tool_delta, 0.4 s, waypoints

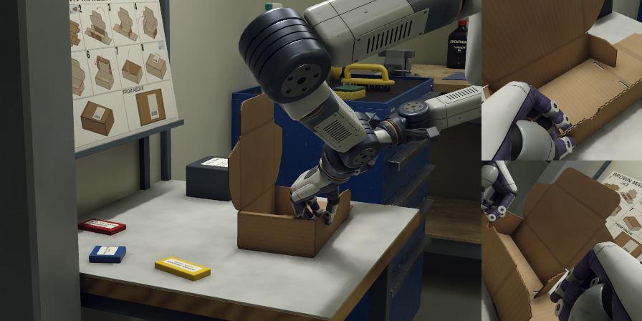R 218 392 1629, -51 83 -24, -74 -56 -36, 0, tips 21 44 80, 18 48 125, 6 43 74, -10 40 66, -22 39 60. L 157 422 1413, 24 92 32, 83 -3 -56, 0, tips 16 -40 124, 22 -54 125, 4 -50 125, -12 -47 121, -26 -50 109. Base. Camera 477, 0 22 98, 100 -1 0

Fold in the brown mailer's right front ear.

R532458525495498499500t501500500i500500500m500500500r500500500l500500500 L498501504499501499500t499473487i498513495m501509495r501502499l496500500 B500500500
